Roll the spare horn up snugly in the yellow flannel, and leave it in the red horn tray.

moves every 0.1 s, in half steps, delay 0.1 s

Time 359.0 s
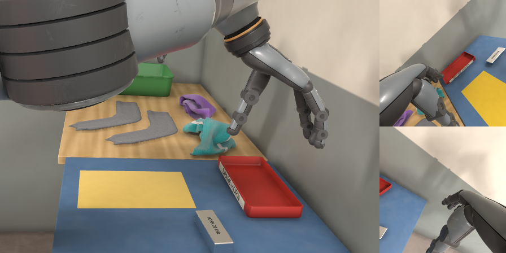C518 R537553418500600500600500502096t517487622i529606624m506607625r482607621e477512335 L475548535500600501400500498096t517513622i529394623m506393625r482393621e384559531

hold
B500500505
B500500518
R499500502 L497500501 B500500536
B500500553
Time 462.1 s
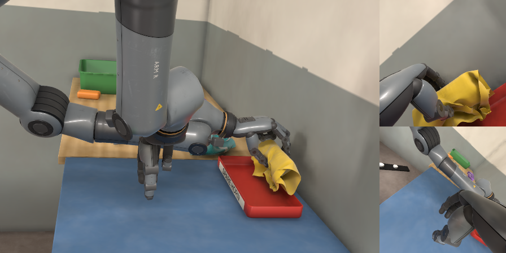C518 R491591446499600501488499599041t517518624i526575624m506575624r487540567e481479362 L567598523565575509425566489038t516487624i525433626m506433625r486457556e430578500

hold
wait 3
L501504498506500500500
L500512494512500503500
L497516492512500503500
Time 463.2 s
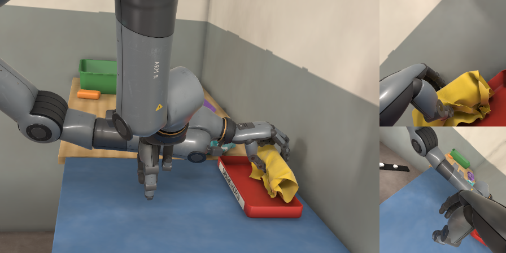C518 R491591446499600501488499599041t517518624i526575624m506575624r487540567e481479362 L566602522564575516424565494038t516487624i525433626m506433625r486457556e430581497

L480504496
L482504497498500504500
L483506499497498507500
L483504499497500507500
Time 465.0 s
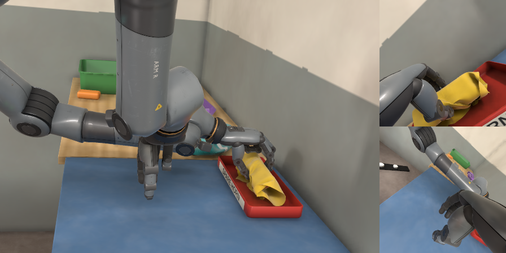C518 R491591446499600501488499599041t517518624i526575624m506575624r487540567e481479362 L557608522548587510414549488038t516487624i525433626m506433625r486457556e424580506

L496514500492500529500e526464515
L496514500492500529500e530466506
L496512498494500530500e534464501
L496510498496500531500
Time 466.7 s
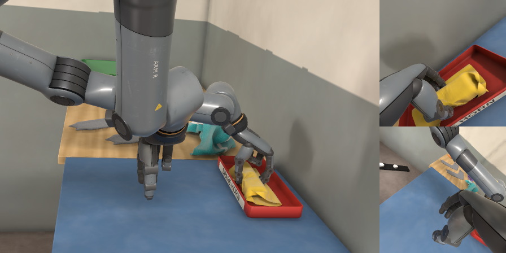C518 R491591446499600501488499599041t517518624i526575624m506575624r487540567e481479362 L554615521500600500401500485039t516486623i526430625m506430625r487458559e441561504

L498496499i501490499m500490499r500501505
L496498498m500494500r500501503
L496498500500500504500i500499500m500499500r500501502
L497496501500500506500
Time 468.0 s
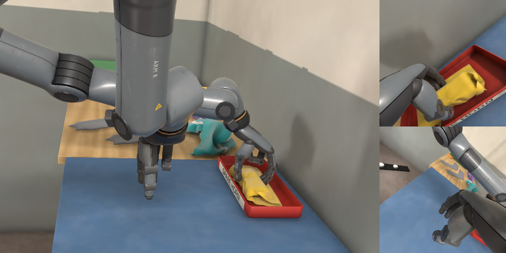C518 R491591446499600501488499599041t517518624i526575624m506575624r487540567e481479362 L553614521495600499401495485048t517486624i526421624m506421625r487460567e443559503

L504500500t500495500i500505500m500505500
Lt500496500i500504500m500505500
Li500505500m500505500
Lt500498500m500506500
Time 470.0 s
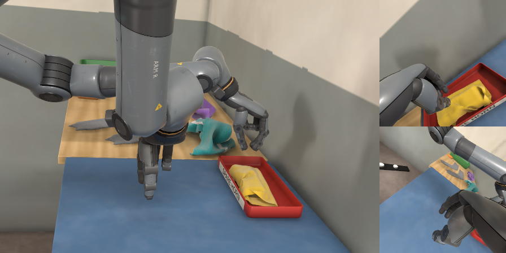C518 R491591446499600501488499599041t517518624i526575624m506575624r487540567e481479362 L549592520510600502402510484007t517467624i524442625m506443624r487460567e431563515

L497500501t500496500i500505500m500504500
R499500502 Lt500496500m500503500
L499500502t500496500i500502500
Lt501492497i500505498m500504498r500500499
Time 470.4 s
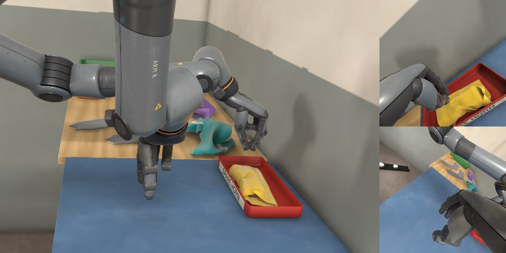C518 R491591446499600501488499599041t517518624i526575624m506575624r487540567e481479362 L548592520510600502402510485000t517461624i524448625m506448624r487460567e431563515

L500500500t501486495i499508497m500506497r500500498
L503508499499500502500t501495497i500500499m500498499
L504516500500502506500t500514501i502481502m500487501r500499500
L506520500499502508500t500527501i503472501m500475502r500500502
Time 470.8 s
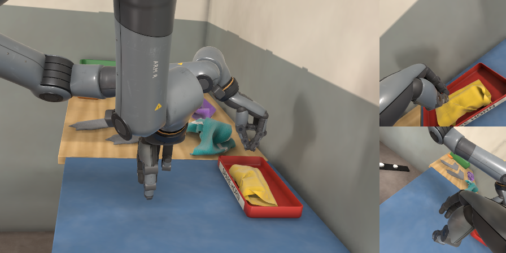C518 R491591446499600501488499599041t517518624i526575624m506575624r487540567e481479362 L548593520509600501402509484000t517458623i524448625m506450623r487460565e431563515

L508520501500502506500t500528501i502475500m500473501
L506520500500502506500i501486498m500481500
L506520500499502508500
L506520500499502508500
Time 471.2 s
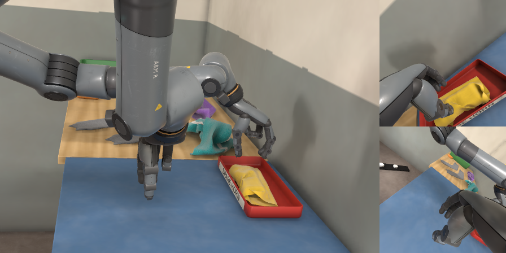C518 R491591446499600501488499599041t517518624i526575624m506575624r487540567e481479362 L550598521504600501401504486049t517486624i527420625m506421625r487460567e435561512

L508518501500502506500
L506520500500502506500
L506520502500500506500
L506520502500500506500
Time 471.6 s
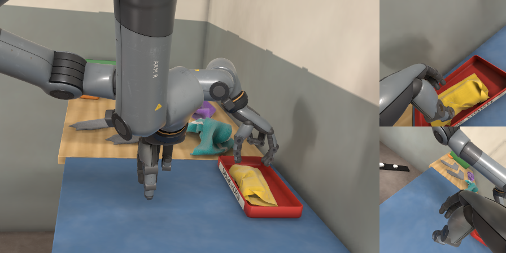C518 R491591446499600501488499599041t517518624i526575624m506575624r487540567e481479362 L551602521498600500401498488054t517488623i527418624m506418625r487460567e439559509

L508518501500502506500
L506518502500502506500
L504520500500502506500
L502520501
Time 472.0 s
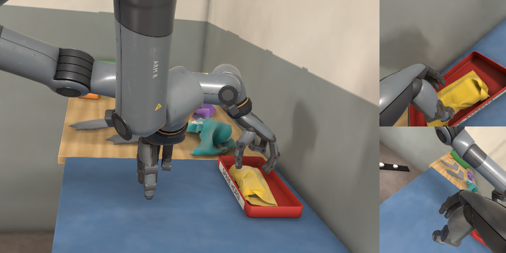C518 R491591446499600501488499599041t517518624i526575624m506575624r487540567e481479362 L553606521493600499401493489054t517488623i527418624m506418625r487460567e444556504

L500516500499500502500
L497516501
L500516500499500502500
L500518500
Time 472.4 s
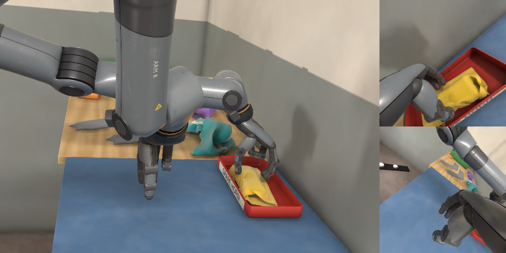C518 R491591446499600501488499599041t517518624i526575624m506575624r487540567e481479362 L553610521490600499401490489054t517488623i527418624m506418625r487460567e446555501

L501516498501500503500
L498518499
L498516499
hold
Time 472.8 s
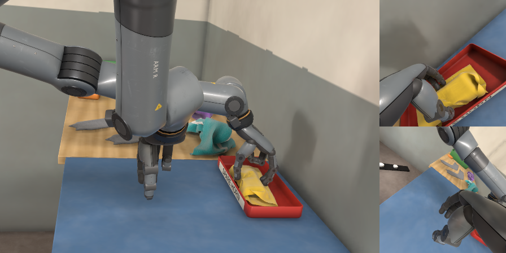C518 R491591446499600501488499599041t517518624i526575624m506575624r487540567e481479362 L553614521489599499401488489054t517488623i527418624m506418625r487460567e448554498

L500504500499500502500
hold
hold
hold
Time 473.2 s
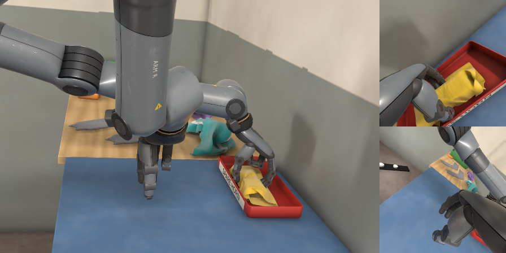C518 R491591446499600501488499599041t517518624i526575624m506575624r487540567e481479362 L552616521488599499401488489054t517488623i527418624m506418625r487460567e449553496

hold
hold
hold
L502498501502498496500t500496500i500503500m500503500
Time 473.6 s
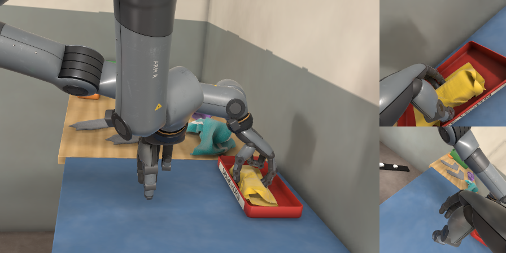C518 R491591446499600501488499599041t517518624i526575624m506575624r487540567e481479362 L552616521488599499401488489054t517488623i527418624m506418625r487460567e449553496

L502498501501498492500t500494500i500505500m500505500
L502498501i500505500m500505500
Lt500496500i500505500m500505500
Lt500496500i500505500m500505500
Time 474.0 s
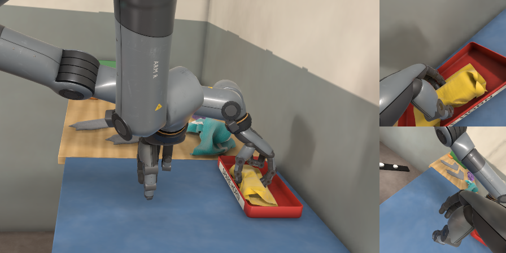C518 R491591446499600501488499599041t517518624i526575624m506575624r487540567e481479362 L553616521491600499401491488045t517484624i526423624m506423625r487460567e447556499

Lt500496500i500504500m500505500
Lt500496500i500504500m500505500
Lt500495500i500504500m500506500
Lt500499500i500505500
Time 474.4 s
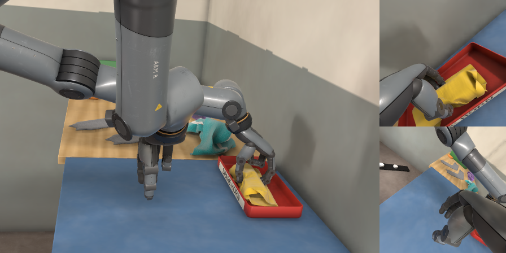C518 R491591446499600501488499599041t517518624i526575624m506575624r487540567e481479362 L553616521491600499401491488040t517483624i526427625m506427625r487460567e447556499

L498500499i500505500m500504499
Li499506500m500502499
Li499506500m500501499
Li499507499
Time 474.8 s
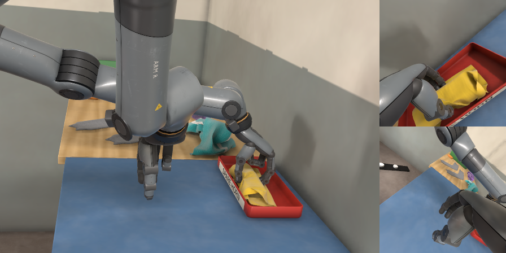C518 R491591446499600501488499599041t517518624i526575624m506575624r487540567e481479362 L553616521491600499401491488040t517485624i526429625m506429625r487460567e447556499

Lt501492499i500505499m500504499
L499502502t501482497i499510497m500508497r500500497
Lt502472494i499514496m500512496
Lt503470493i499516495m500513495r500500497
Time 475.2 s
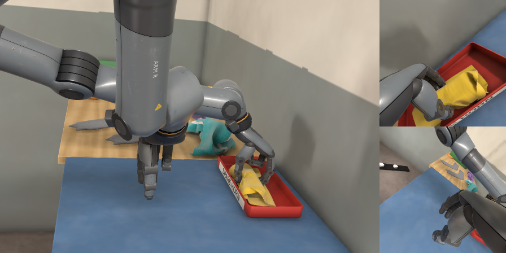C518 R491591446499600501488499599041t517518624i526575624m506575624r487540567e481479362 L553616521491600499401491488039t516485624i526430625m506430625r487460566e447556499

L497500501r500500497
Lt503470493r500500497
L500500500i499515496r500500497
Lm500514496r500500497
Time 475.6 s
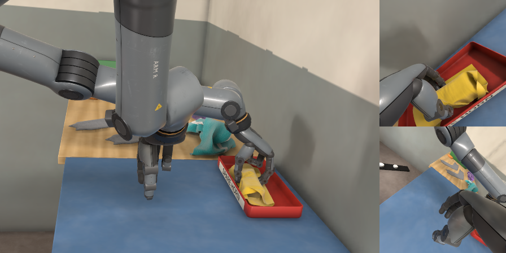C518 R491591446499600501488499599041t517518624i526575624m506575624r487540567e481479362 L553616522491600499401491488038t516485624i526431625m506430624r487460562e446556500

hold
Li499516496r500499497
L500490500t503469493m500515495
L500474500
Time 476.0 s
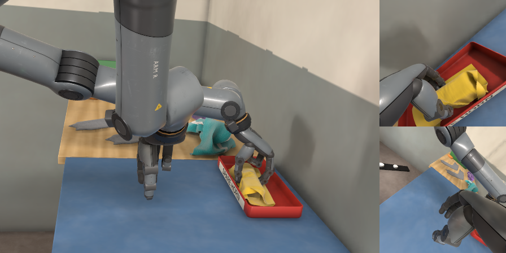C518 R491591446499600501488499599041t517518624i526575624m506575624r487540567e481479362 L553616521491600499401491488038t516485624i526431625m506429625r487459559e446557500

L500460500500500496500i499517495r500499499
L498450499502498490500t503468492m500515494
L492436499502496484500m500516494r500499499
L486424497504496476500
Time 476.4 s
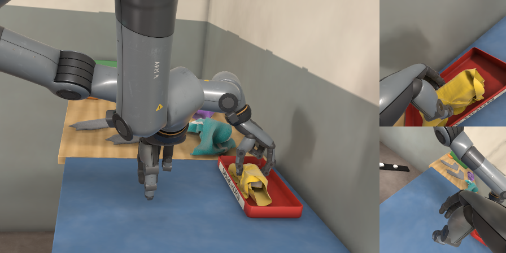C518 R491591446499600501488499599041t517518624i526575624m506575624r487540567e481479362 L553609521494600500401494488038t516485624i526431625m506430625r487458557e443558504

L474418496503496477500e439524553
L460420492502498486500e444512548
L448426490500500494500e448508542
L438436488e451508536
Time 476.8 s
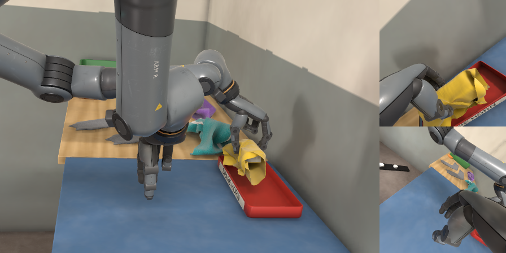C518 R491591446499600501488499599041t517518624i526575624m506575624r487540567e481479362 L548593521510600502402510485038t516485624i526431625m506431625r486458556e430563516

L428448486499500502500e450506533
L420460485497500507500e449504531
L415478485497500512500e450504527
L415490485498500514500
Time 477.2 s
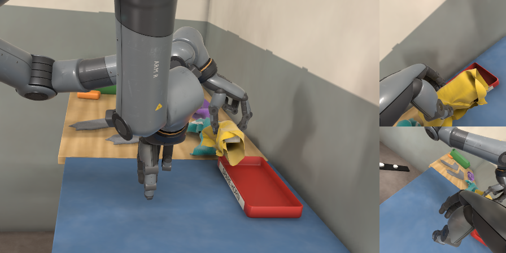C518 R491591446499600501488499599041t517518624i526575624m506575624r487540567e481479362 L532582518509600501402509484038t516485624i525431625m506431625r486458556e419565523

L414496484498500516500
L412496481496502516500
L412496483496500516500
L414498484498500516500
